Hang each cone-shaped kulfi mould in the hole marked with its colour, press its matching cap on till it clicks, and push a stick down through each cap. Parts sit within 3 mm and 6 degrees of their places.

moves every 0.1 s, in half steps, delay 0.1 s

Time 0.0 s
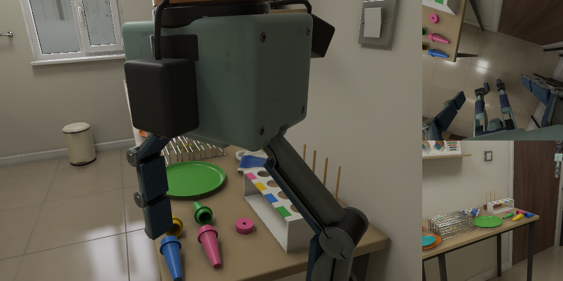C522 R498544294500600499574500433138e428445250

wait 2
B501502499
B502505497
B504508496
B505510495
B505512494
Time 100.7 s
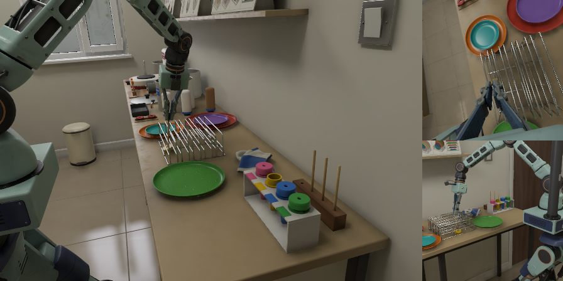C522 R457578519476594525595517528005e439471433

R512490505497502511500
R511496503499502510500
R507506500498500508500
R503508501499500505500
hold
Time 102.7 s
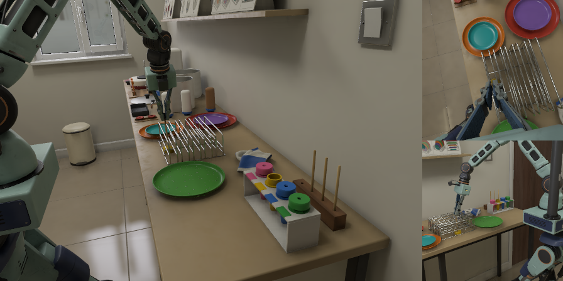C522 R452578517497595532596494528005e427460430

R493500500502500492500
hold
R499502498
hold
hold
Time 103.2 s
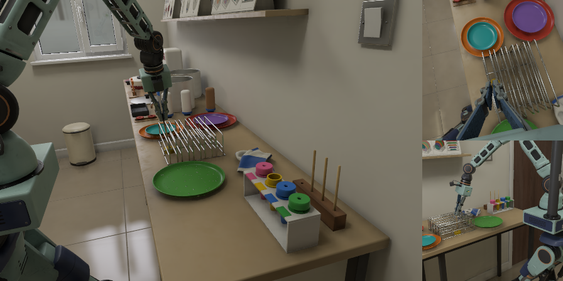C522 R451578517501595532596490527005e424459429

R500478500499500503500
R503454501497500506500
R510436501495500512500
R515428505496500516500
R512430505498500513500
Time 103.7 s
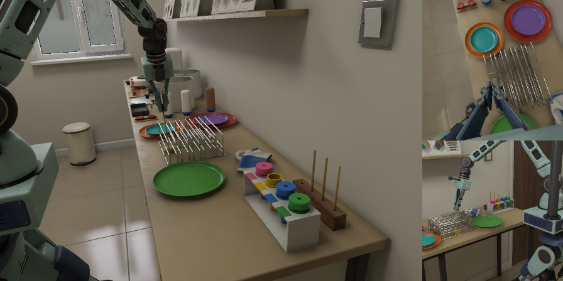C522 R453565517493595530596498527005e425458426

R504438502499500505500
R498454501
R500472500
R501488502
hold
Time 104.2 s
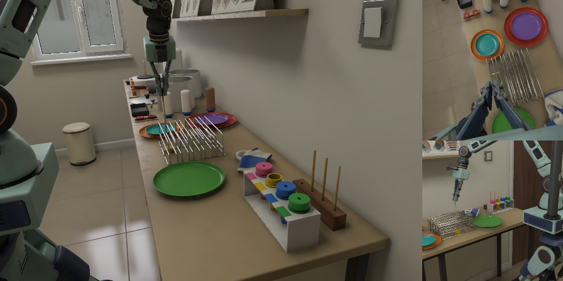C522 R454555518491595529596501527005e424456424

R500500500
hold
hold
hold
R498520497506500499500
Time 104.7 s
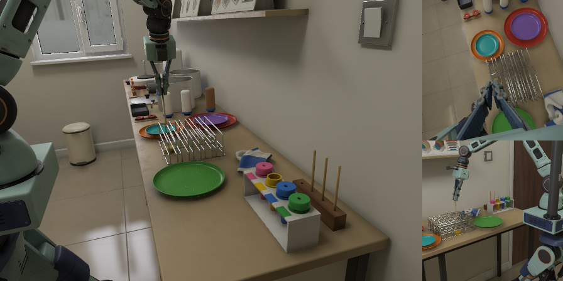C522 R453555518491595529596501527005e424456424

R494544494510500497500
R491564492508498493500
R490574494506500490500
R494566497503500489500
R496552498500500493500
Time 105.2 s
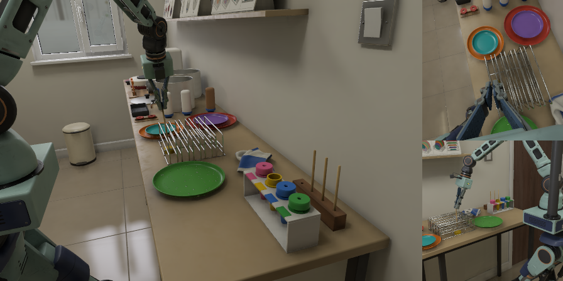C522 R452571516497594535596493528005e425457425

R501538497500500496500
R502528499
R500514500
hold
R500500500
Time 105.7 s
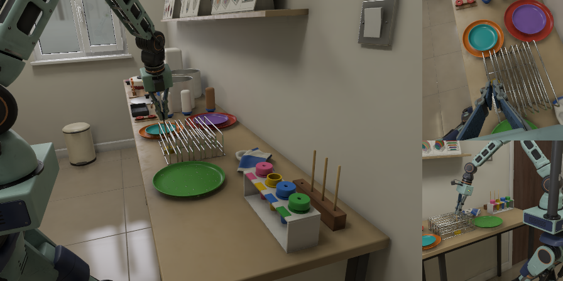C522 R452577516499594535596491528005e426459427

hold
hold
R506504503499500505500
R512508505497500511500
R517508509496500516500
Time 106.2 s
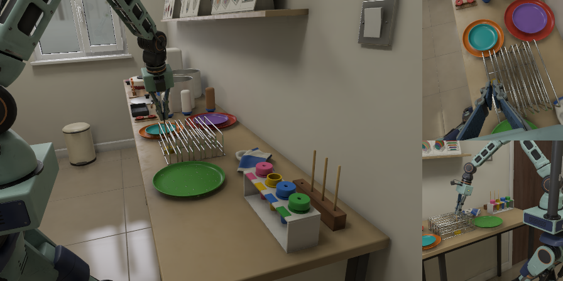C522 R453578517495594534596495528005e429461428

R519504510497500518500
R516502507496500516500
R512502505496500514500
R508502502497500511500
R507502500499500510500
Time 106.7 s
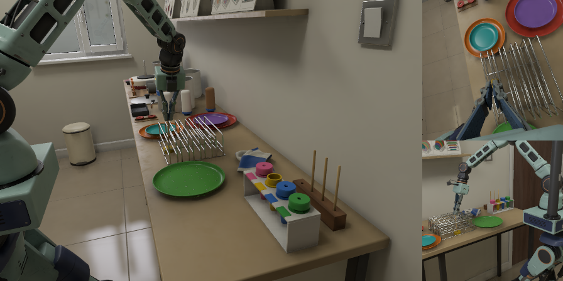C522 R457579518481594530595510528005e438468430

R505500501498500508500
R505500501498502508500
R506496503498502508500
R509492504498500508500
R511490503499500510500
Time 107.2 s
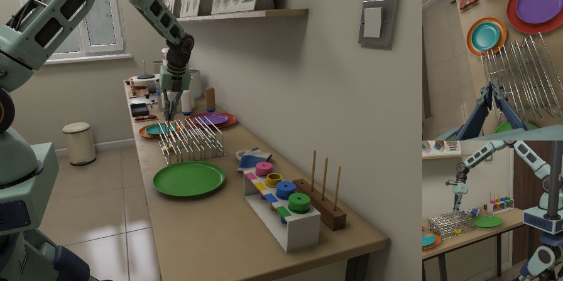C522 R457578519474593528594518528005e441471431

R511494503499502510500
R508502502498502508500
R504508502497500506500
hold
R500504500
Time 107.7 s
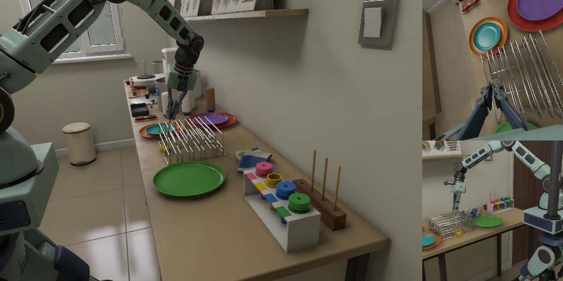C522 R459579519467591526593526527005e445476432

hold
hold
hold
R497500499503500494500
R492498498505500488500
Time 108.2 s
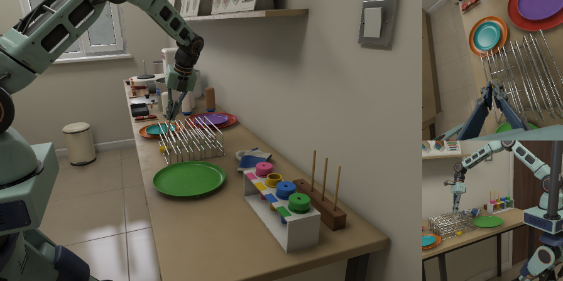C522 R459579519469591527593524527005e444474431

R486498496504500484500
R484498496503500482500
R485498495505500481500
R485498495505500481500
R484500496505500481500
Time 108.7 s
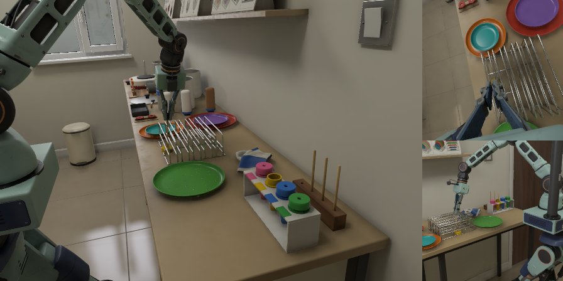C522 R455578518485594531596506528005e435465429

R484502496505500481500
R485502495506500483500
R488504495504500484500
R495502499
R504502502498500501500
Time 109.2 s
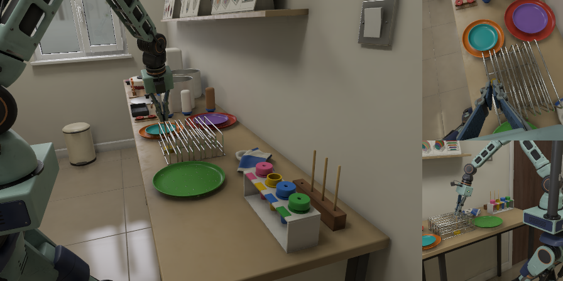C522 R452579517499594535596491527005e427459428

R512500505497500511500
R516500504496500516500
R519500505495500519500e533526509
R517500506496500516500e529526511
R512502505496500514500
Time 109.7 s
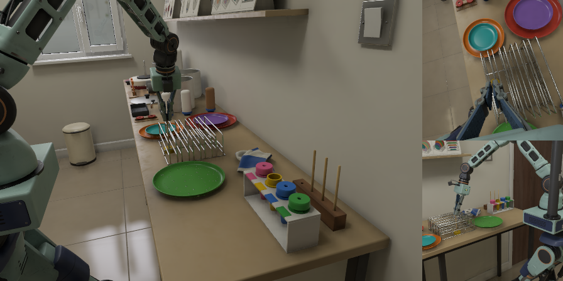C522 R456579518486594531596505528005e434465430

R508500502497500511500
R505500501499500510500
R505500501499500510500
R508498502497500511500
R508494502497500511500
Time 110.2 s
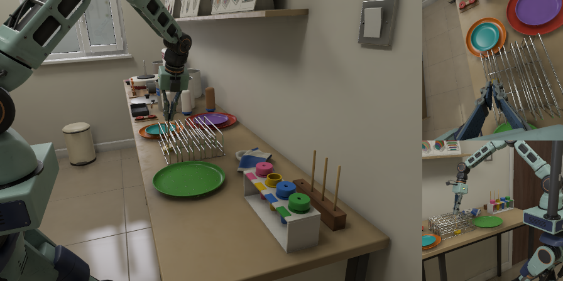C522 R457579518476593529595516528005e440470431

R511492503497502511500
R512492505497502511500
R511498503499502510500
R505508501498500508500
hold
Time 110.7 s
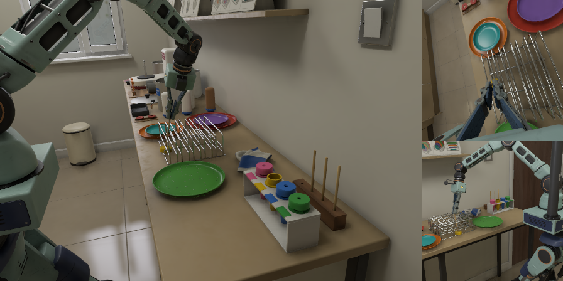C522 R459578519467591526593526527005e444475432

R500504500
hold
hold
hold
R497500499501500495500
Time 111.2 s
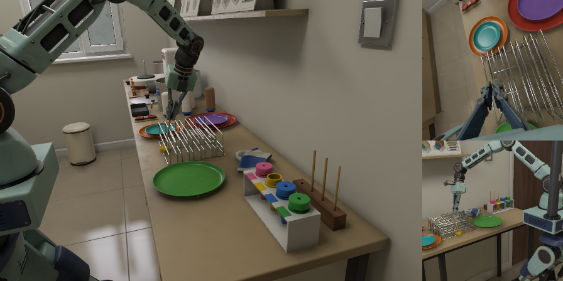C522 R459579519467591526593526527005e444475432

R492498498505500488500
R486498496506500483500
R484498496505500481500
R484498496505500481500
R485498495503500482500
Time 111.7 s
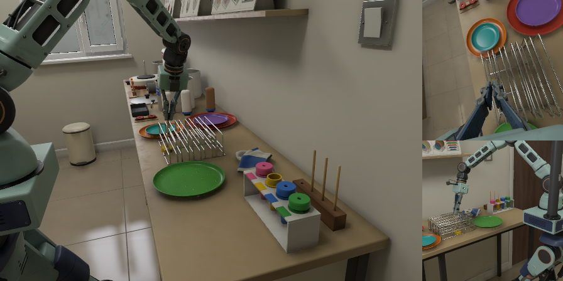C522 R456578518482593531596510528005e437467429

R485500495503500482500
R485502497506500483500
R485502497506500483500
R488502495504500484500
R494502497
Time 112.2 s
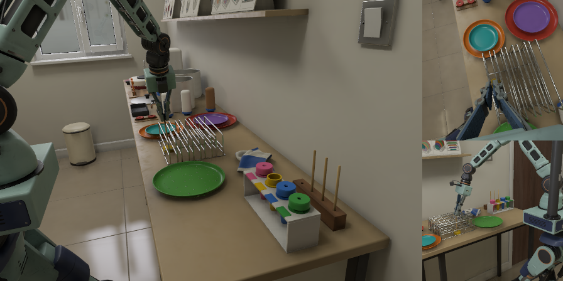C522 R452579517497594535596492528005e427460428

R503502501500500500500
R514502504496500509500
R516500504494500517500
R517500506495500519500
R517500506496500516500
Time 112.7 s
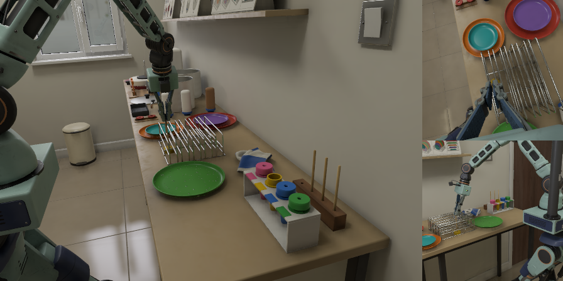C522 R455579518489594532596502528005e433464429

R512502505496500514500
R508500502498500513500
R505500501499500510500
R505500501498500508500
R508498502496500509500
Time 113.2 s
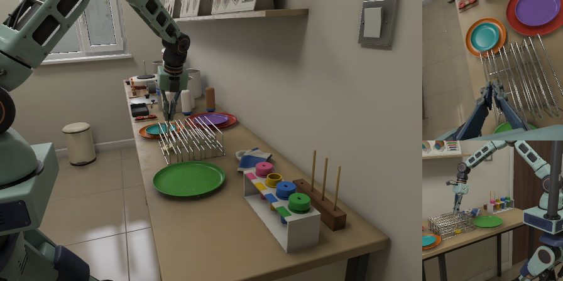C522 R457579518478593529595513528005e439469430

R511494503497500511500
R511492503497502511500
R513490502497502511500
R513496502497502511500
R511504503499502510500
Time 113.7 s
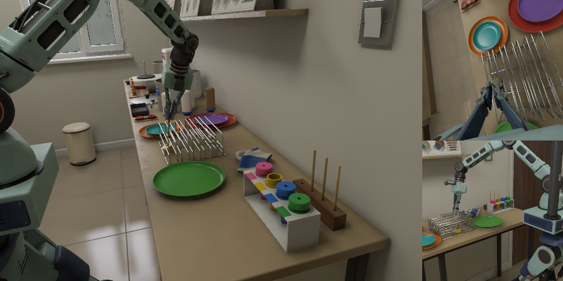C522 R458578519470592526593523528005e443473432

hold
hold
hold
hold
hold
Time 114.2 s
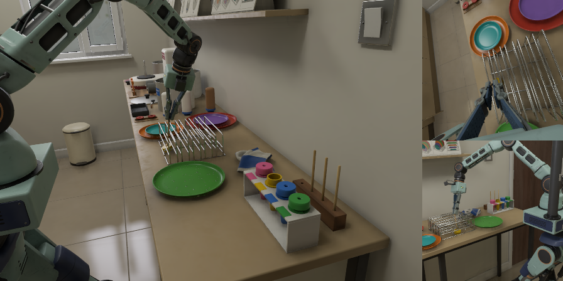C522 R458578519468591526593525528006e444474432

R505502501502502496500
R502502499504502491500
R496500498504502486500
R491500496503502485500
R488500495504500484500
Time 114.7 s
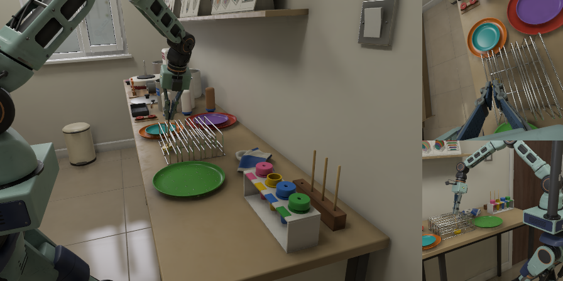C522 R457578518478593529595514527005e439469430

R486498496504500484500
R485498495504500484500
R485500495505500481500
R486502496505500481500
R486502496504500484500
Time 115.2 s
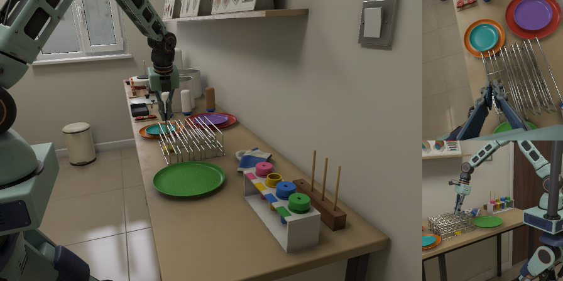C522 R453578517493594534596497528005e430461428

R489502497503500489500
R495500499502500492500
R497500499
hold
hold
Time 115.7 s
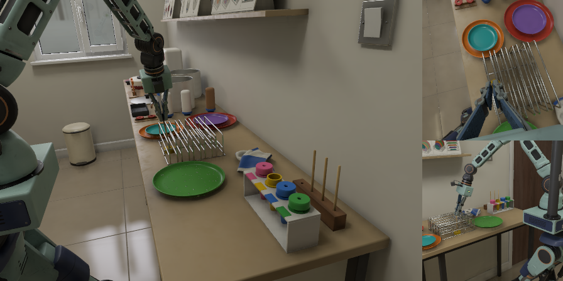C522 R451578517500593536596490527005e426459428

R500500500
R500496500
R500478500499500503500
R503456501498500508500
R509438504496500514500
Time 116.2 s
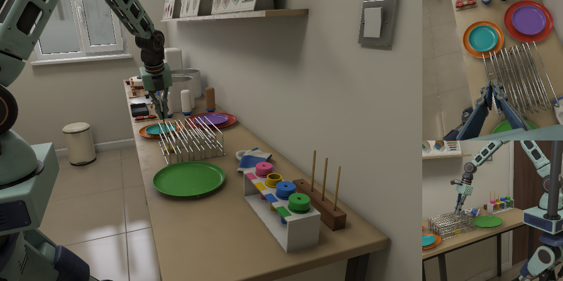C522 R452574517497594535596493527005e426458426

R515430505496500516500
R511430503495500512500
R504438502
R498454501
R498472501
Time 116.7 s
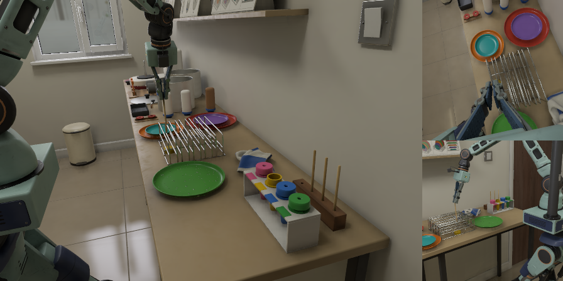C522 R454556517490594532596501527005e425456422

R501486502
hold
hold
hold
hold
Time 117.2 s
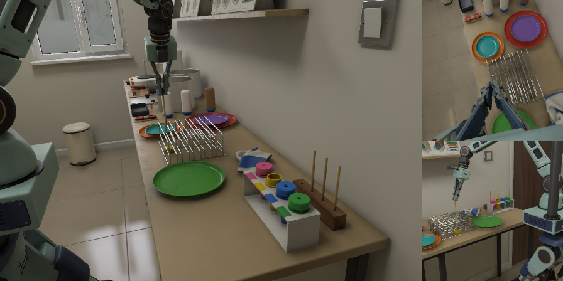C522 R454555518490594532596501527005e425456422

R494524497505500497500
R488548495508500493500
R487566494506500490500
R490572494503500489500
R494568497503500489500
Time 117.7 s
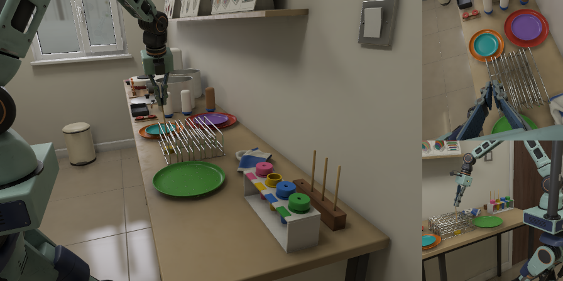C522 R451568517496593536596494527005e425456423

R499550498502500492500
R500534500
R500526500
R502514499
hold
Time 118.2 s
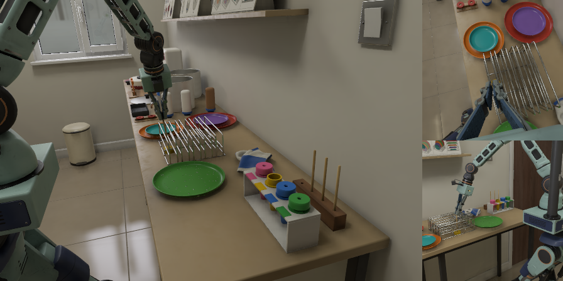C522 R451577516499593537596490528005e426458426

hold
R500500500
R501502502
R506504503499500505500
R512506505497500511500
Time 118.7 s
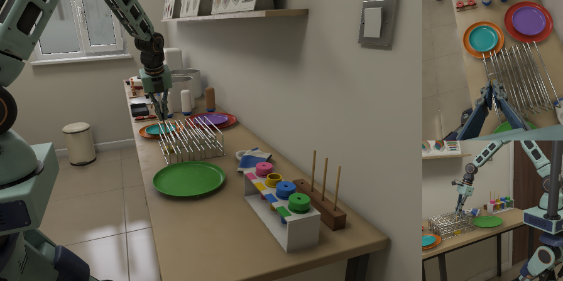C522 R452578517498593537596492527005e428459426

R517506506496500516500
R518504508495500519500
R517504506496500516500
R514502504496500514500e521520509
R508500502497500511500
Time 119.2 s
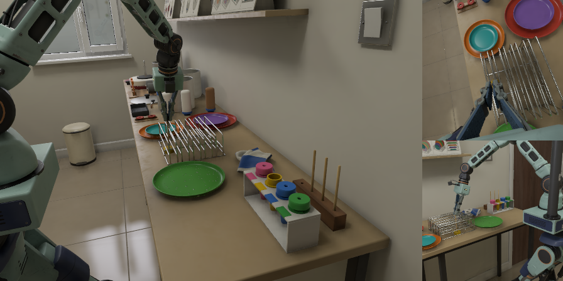C522 R456579518483593532596508527005e437466428

R504500502498500508500
R505502501498500508500
R505500501499500510500
R506498503499500510500
R509494504499500510500
